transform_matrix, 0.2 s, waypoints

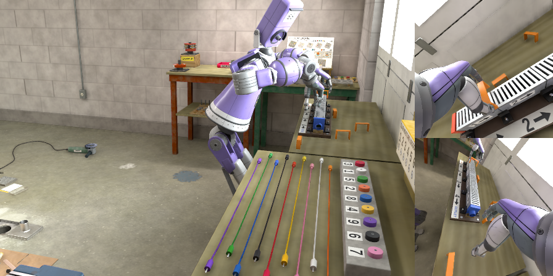R 335 -223 1072, 1 1 -100, 46 89 1, 81, tips 15 -1 124, 24 95 125, 6 95 125, -10 40 66. L 370 365 1030, 1 -3 -100, -100 1 -1, 41, tips 15 -8 124, 15 -83 125, 6 -45 63, -10 -43 56. Base. Camera 400 -2085 1499, -28 91 -31, 96 29 0
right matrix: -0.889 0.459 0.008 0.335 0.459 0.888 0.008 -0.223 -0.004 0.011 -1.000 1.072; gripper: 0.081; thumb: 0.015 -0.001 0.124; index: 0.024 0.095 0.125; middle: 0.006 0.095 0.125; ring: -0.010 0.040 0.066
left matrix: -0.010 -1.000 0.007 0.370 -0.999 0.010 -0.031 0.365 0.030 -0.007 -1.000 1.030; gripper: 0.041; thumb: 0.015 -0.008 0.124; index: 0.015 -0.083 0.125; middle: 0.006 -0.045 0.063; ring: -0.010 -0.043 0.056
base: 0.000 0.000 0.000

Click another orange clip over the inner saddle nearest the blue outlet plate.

right matrix: -0.967 0.256 0.002 0.310 0.256 0.967 -0.002 -0.260 -0.002 -0.001 -1.000 1.048; gripper: 0.082; thumb: 0.015 -0.002 0.124; ring: -0.010 0.040 0.065
left matrix: -0.012 -1.000 0.004 0.370 -0.999 0.012 -0.035 0.365 0.035 -0.004 -0.999 1.030; gripper: 0.026; thumb: 0.017 -0.044 0.117; index: 0.018 -0.047 0.116; ring: -0.010 -0.042 0.057
